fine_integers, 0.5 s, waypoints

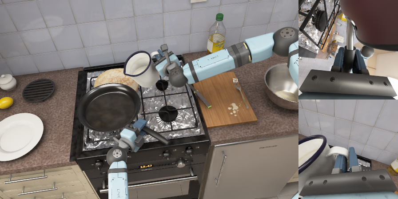R 798 -392 286, 89 -45 -6, -41 -85 34, 10. L 693 -131 147, 10 -99 -3, 20 -1 98, 24. Camera 243 297 998, 45 -49 -75, -78 -62 -7
79845,-39156,28576,19532,-1216,17000,990,69346,-13118,14719,15811,2362,-805,2375

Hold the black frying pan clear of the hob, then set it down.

83748,-31537,31859,19185,2409,16416,0,69249,-13075,14923,15850,2073,-501,15
